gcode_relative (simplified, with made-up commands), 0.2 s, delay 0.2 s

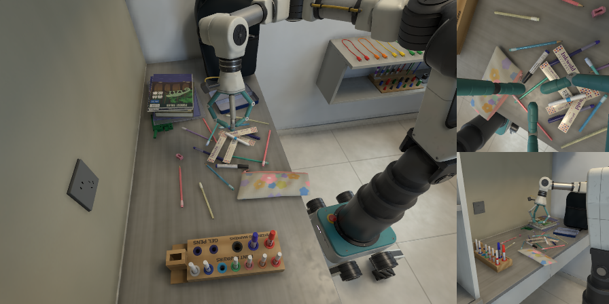R 512 -244 143, 7 28 -96, -15 -94 -29, 25, tips 0 -18 167, 16 9 167, -16 9 167. Base. Camera 621 250 697, -12 -60 -79, -97 23 -3

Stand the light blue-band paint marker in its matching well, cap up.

G91 G1 X-1.6 Y-20.0 Z-37.4 A-3.1 B0.5 C-0.2 S24.5
